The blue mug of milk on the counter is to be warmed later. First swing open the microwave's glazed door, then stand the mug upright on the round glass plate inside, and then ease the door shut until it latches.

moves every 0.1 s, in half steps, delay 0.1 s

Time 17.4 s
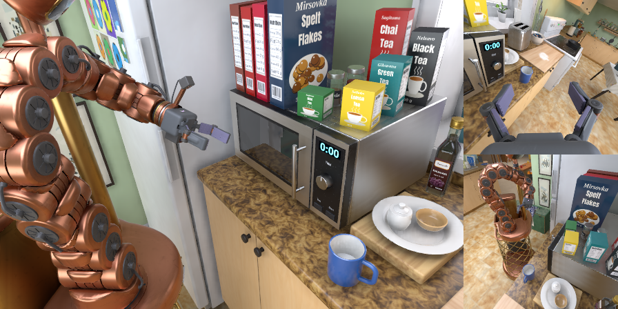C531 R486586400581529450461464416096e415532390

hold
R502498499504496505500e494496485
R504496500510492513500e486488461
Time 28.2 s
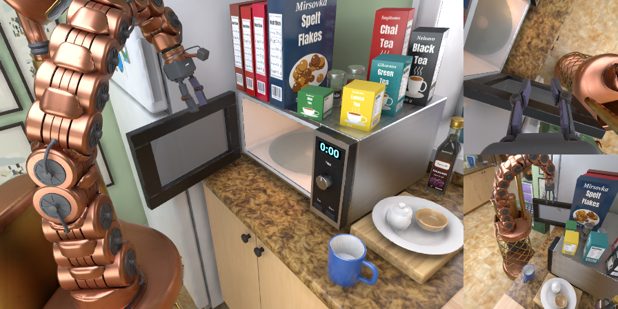C531 R472586457533594487452505413038e435523409

R602530453484524477500e524522527
R598536450481526480540
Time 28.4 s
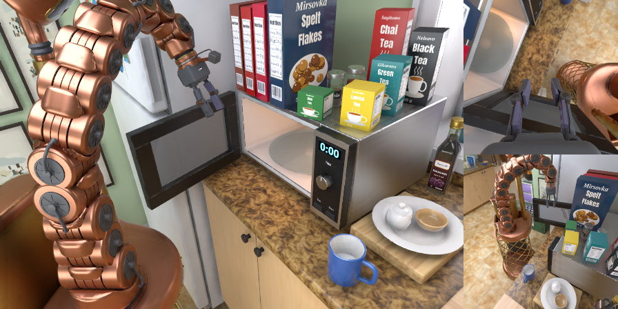C531 R483589453539590480445505417038e437524411

R595542447481526482540
R591544444480524484540
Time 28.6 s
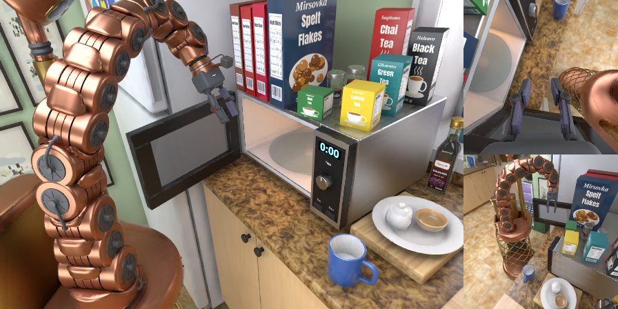C531 R493593448542585470438503422040e440527414

R585546440482522488540
R581550435483518490540
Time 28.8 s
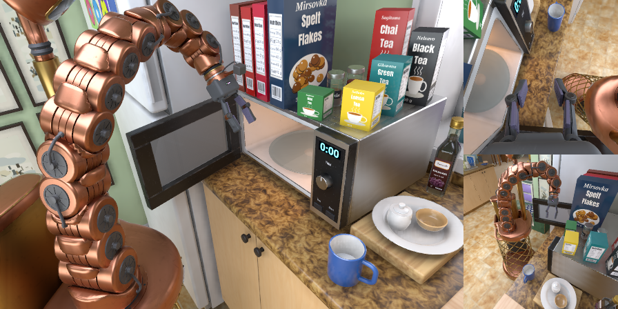C531 R503597442543581461432501427054e445530417

R577552431485514491537
R571552427488510492500e555532487
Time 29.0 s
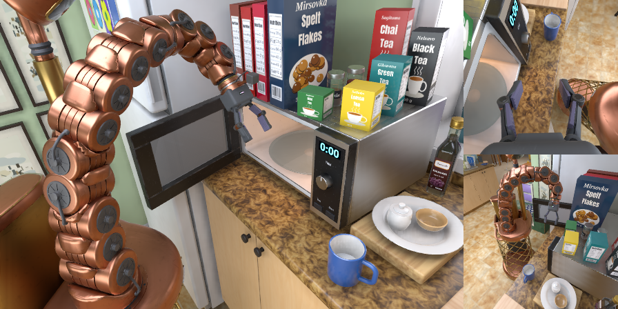C531 R511603435543578454427499431072e450534419

R565554423489506494500
R559556419491502495500
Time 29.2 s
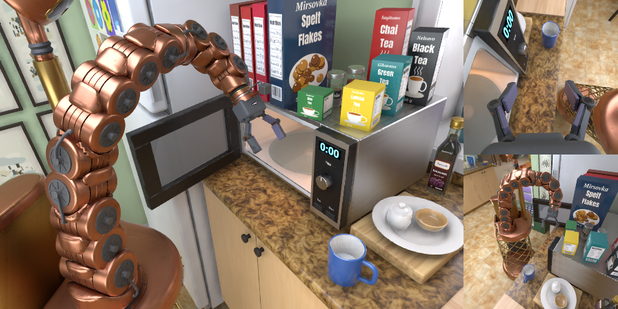C531 R519608427543575449425498434089e456537418

R553556415494498496500
R546558413498494494500
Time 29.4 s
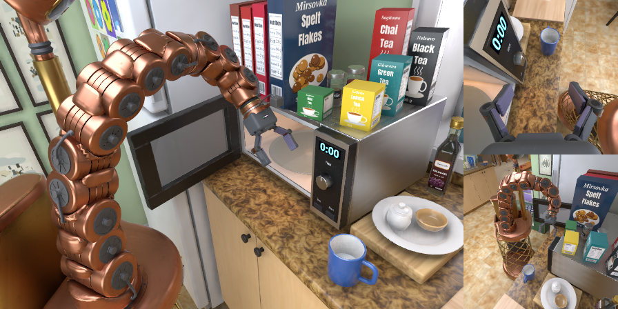C531 R525614419544573447425497434096e461540415

R541560411498492494500
R539562412497492493500e524526449
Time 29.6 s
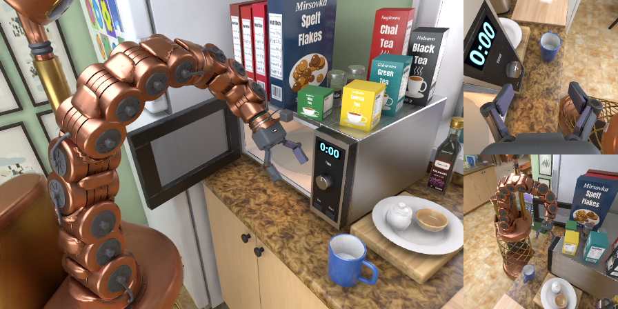C531 R530620410547571447427498432096e464542409

R539566416493494488500e525534472
R535572418487496486500
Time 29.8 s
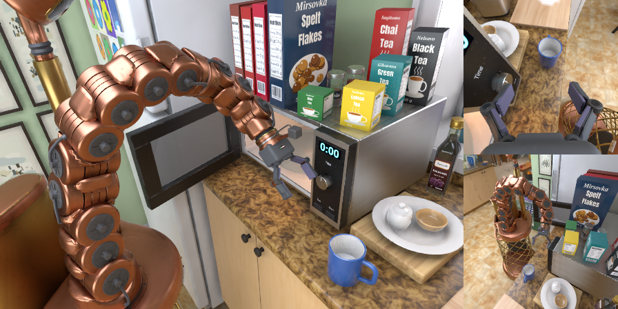C531 R534627401550569447428499430096e467545404

R530574427481498480500
R525574435477502477500
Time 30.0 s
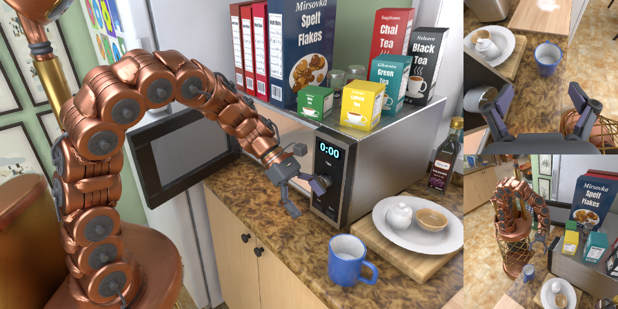C531 R538634392555563444429499430096e470549404

R515568453475506476500
R511554465476508475500
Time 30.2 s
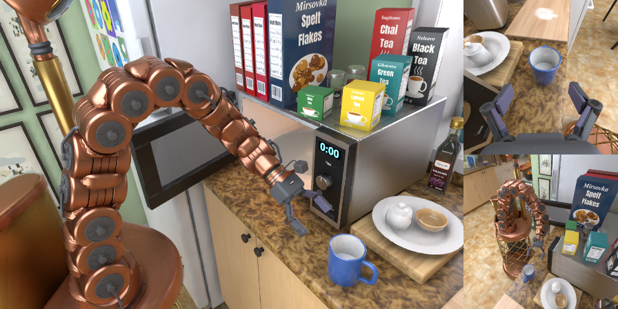C531 R540642386559553439428499430096e472556411

R505538481481506482500
R501522491489502489500
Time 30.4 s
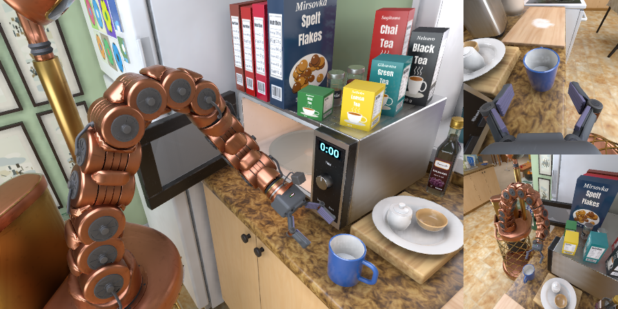C531 R541647383561542433426500432096e474565420

R499510498493500494500
hold
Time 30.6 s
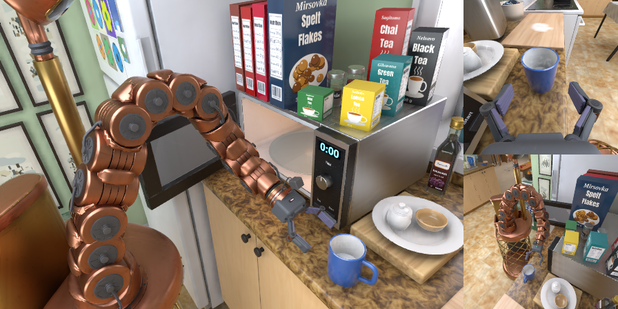C531 R541648383562538432426500433096e475570425

hold
R499498498
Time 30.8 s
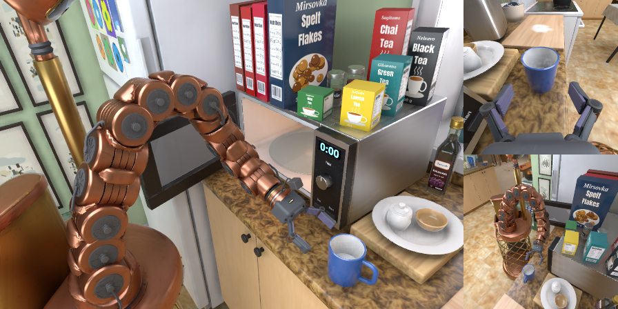C531 R541649383563537431426500433096e475572426

hold
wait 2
Re507498491
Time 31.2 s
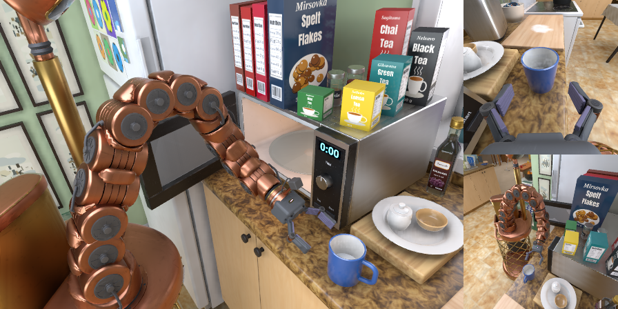C531 R541649383562537431426500433096e475572426

hold
R501500497
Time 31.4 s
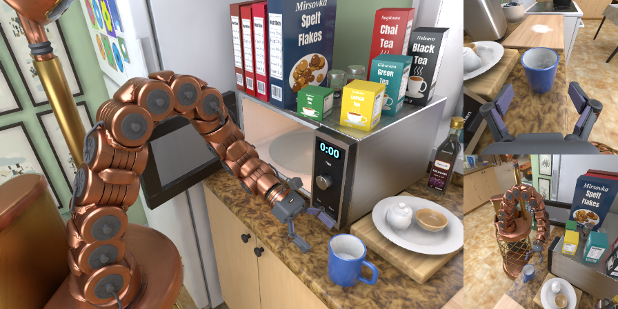C531 R541649383562537431426500433096e476572425

R503500497498500501500e510498487
R504498494496500502500e515498479
